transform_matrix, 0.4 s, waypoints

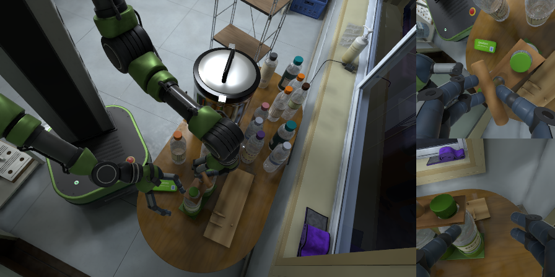R 531 224 649, 71 40 -59, 49 -87 0, 65, tips 0 -41 146, 12 41 147, -12 41 146. L 510 334 724, -19 -38 -91, 40 81 -42, 16, tips 0 22 145, 12 -17 147, -12 -6 144. Base. Camera 717 173 1435, -38 29 -88, 46 88 9
right matrix: 0.512 0.487 0.707 0.531 0.284 -0.873 0.396 0.224 0.811 -0.002 -0.586 0.649; gripper: 0.065; thumb: 0.000 -0.041 0.146; index: 0.012 0.041 0.147; middle: -0.012 0.041 0.146
left matrix: -0.898 0.395 -0.194 0.510 0.440 0.814 -0.378 0.334 0.009 -0.425 -0.905 0.724; gripper: 0.016; thumb: 0.000 0.022 0.145; index: 0.012 -0.017 0.147; middle: -0.012 -0.006 0.144
base: 0.000 0.000 0.000

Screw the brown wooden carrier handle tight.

right matrix: 0.515 0.476 0.713 0.534 0.280 -0.880 0.385 0.225 0.811 0.001 -0.586 0.649; gripper: 0.066; thumb: 0.000 -0.042 0.146
left matrix: -0.888 0.415 -0.198 0.507 0.460 0.804 -0.377 0.332 0.002 -0.426 -0.905 0.721; gripper: 0.001; thumb: 0.000 -0.006 0.132; index: 0.012 0.012 0.133; middle: -0.012 0.000 0.141
